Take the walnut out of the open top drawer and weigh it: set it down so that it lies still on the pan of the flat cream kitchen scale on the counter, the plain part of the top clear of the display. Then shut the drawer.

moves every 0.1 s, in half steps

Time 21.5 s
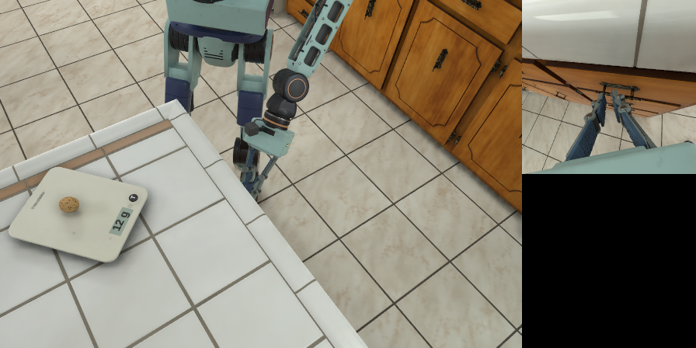C554 R497712392467575443414500551022e549599486

R568456549500500500540
R559452542502500501540
R548458533502500501540
R534468522500500500540
R518480512500500500540
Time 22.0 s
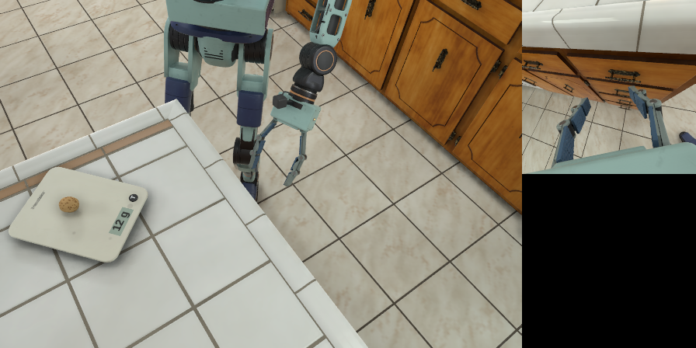C554 R511701402467575443414500551094e545580494

R508492503500502500540
R502498501501502498538
hold
hold
hold
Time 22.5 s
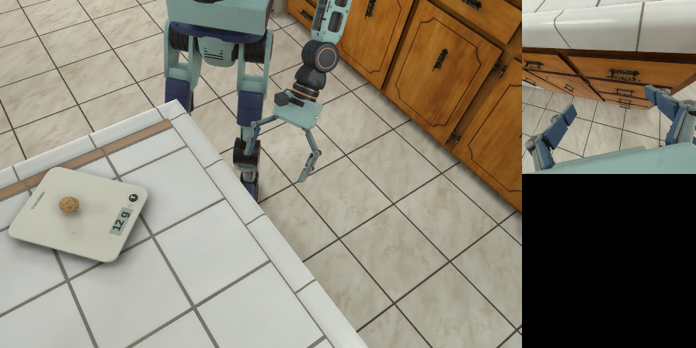C554 R511701402467576444414500551138e544577494

hold
hold
hold
hold
hold
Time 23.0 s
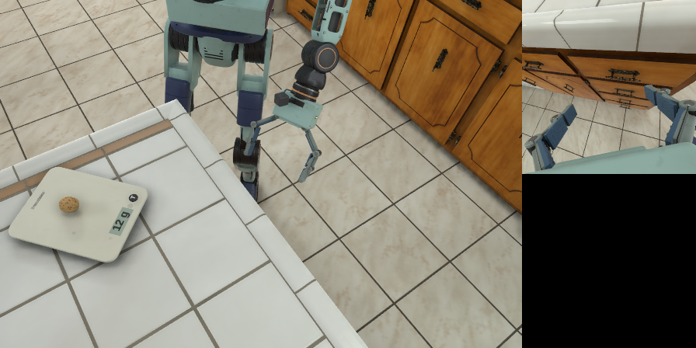C554 R511701402467576444414500551138e544577494

hold
hold
hold
hold
hold
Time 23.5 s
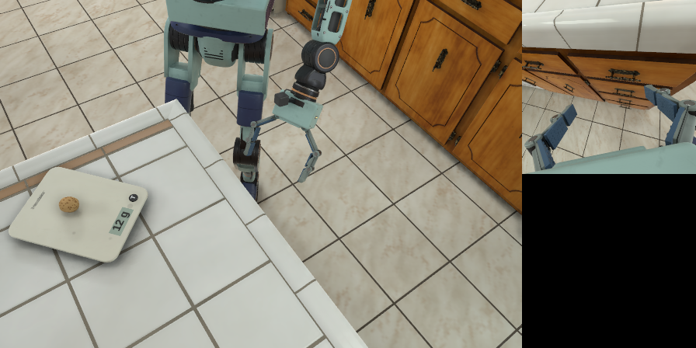C554 R511701402467576444414500551138e544577494

done
